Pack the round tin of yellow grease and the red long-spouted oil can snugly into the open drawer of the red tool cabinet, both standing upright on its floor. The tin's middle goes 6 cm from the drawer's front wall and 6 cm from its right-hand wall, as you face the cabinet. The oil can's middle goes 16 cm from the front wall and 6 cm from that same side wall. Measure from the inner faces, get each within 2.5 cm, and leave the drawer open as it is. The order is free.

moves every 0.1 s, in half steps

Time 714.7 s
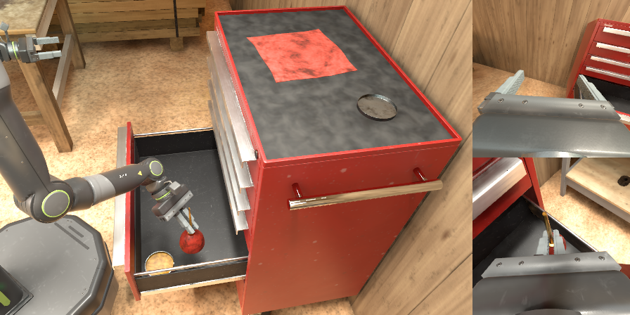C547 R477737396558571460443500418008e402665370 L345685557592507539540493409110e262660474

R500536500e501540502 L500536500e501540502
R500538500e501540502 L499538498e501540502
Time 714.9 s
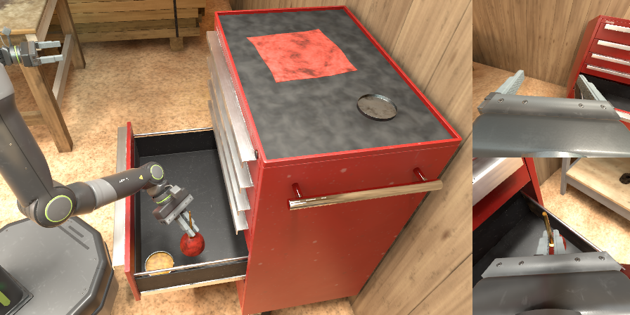C547 R477741396558571460443500418008e402669370 L345690557592507539540493409110e262665474

R499536498e501540502 L499536498e501540502
R499530498e499540498 L499530498e498538501
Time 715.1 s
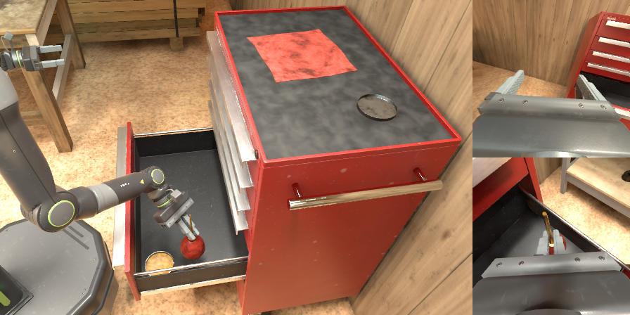C547 R477745396558571460443500418008e402674370 L345694557592507539540493409110e262669474

R499520498e499534496 L499520498e496534501
R500508500 L499510498
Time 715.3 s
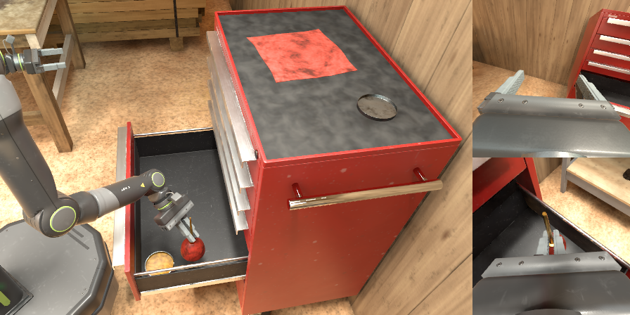C547 R477748396558571460443500418008e401678369 L345697557592507539540492409110e262673474

hold
R499500498
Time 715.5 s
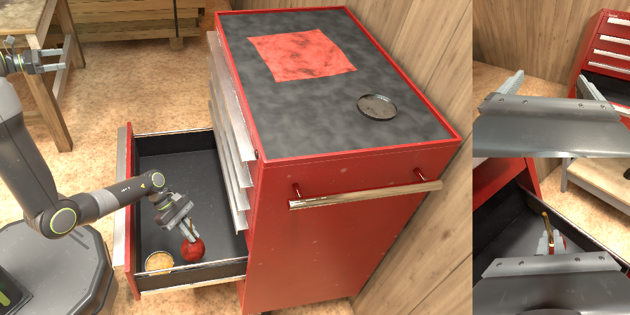C547 R477748396558571460443500418008e402678369 L345697557592507539540493409110e261673474

hold
hold
